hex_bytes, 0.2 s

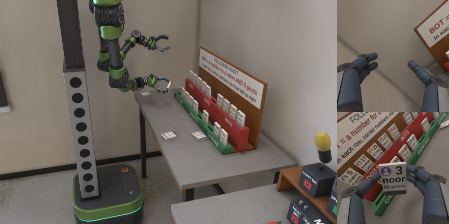R 5 682 1860, 93 20 -29, -36 53 -77, 53, tips 0 -34 145, 12 36 147, -12 36 146. L -2 448 2158, 98 -6 19, 17 74 -65, 65, tips 0 42 145, 12 -41 147, -12 -41 147. Base. Camera 824, 1 43 90, 100 -1 0

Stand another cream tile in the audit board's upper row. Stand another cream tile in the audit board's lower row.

715678862A7B81F595B4080080080080080080080080080080080080080080080079C800800800800800800800800800800800800
